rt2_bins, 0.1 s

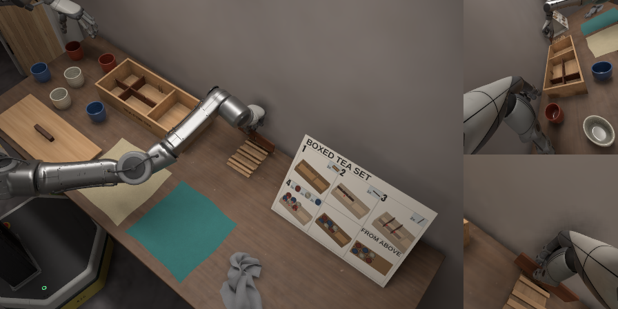R 829 -515 93, -1 0 -100, 98 19 -1, 1, tips 17 40 135, 25 58 135, 7 57 135, -11 46 60. L 599 220 204, 0 0 -100, -64 77 0, 104, tips 9 10 133, 25 -112 135, 6 -113 135, -11 -113 131. Base. Camera 181 -1182 1300, 36 43 -83, 75 -66 -2

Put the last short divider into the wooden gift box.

0 128 128 128 128 128 128 255 128 128 128 128 128 128 128 128 128 128 128 128 128 128 128 128 128 128 0 128 128 128 128 128 128 128 128 128 128 128 128 128 128 128
